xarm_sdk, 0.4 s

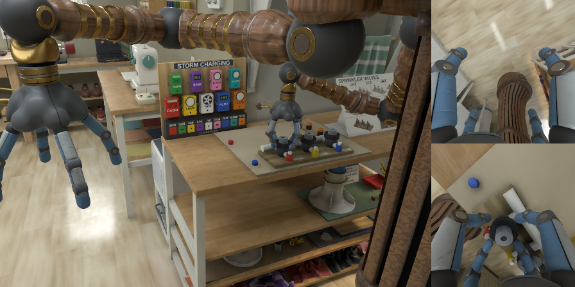R 517 -267 91, 0 0 -100, -16 -99 0, 76, tips 0 -48 179, 48 0 179, 0 47 179, -48 0 179. L 376 625 327, -1 0 -100, 100 -1 -1, 195, tips 0 110 179, 110 0 179, 0 -110 179, -110 0 179. Camera -231 768 639, 68 -60 -41, -66 -75 0
right.set_servo_cartesian([517.5, -266.9, 91.4, -180.0, 0.2, -9.4])
right.set_gripper_position(330)
right.move_thumb(0.0, -48.0, 179.1)
right.move_index(47.5, 0.4, 178.7)
right.move_middle(0.2, 47.3, 178.5)
right.move_ring(-47.7, -0.3, 179.0)
left.set_servo_cartesian([375.7, 624.7, 326.5, -179.7, 0.0, 89.3])
left.set_gripper_position(850)
left.move_thumb(0.0, 109.7, 178.9)
left.move_index(109.8, 0.0, 178.8)
left.move_middle(0.0, -109.8, 178.8)
left.move_ring(-109.8, 0.0, 178.8)

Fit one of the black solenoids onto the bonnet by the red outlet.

right.set_servo_cartesian([519.2, -273.1, 128.7, -180.1, 0.2, 0.3])
right.set_gripper_position(231)
right.move_thumb(0.0, -34.0, 179.1)
right.move_index(34.9, 0.4, 178.7)
right.move_middle(0.2, 36.0, 178.5)
right.move_ring(-35.1, -0.3, 179.0)
left.set_servo_cartesian([375.8, 624.6, 326.4, -179.7, 0.0, 89.3])
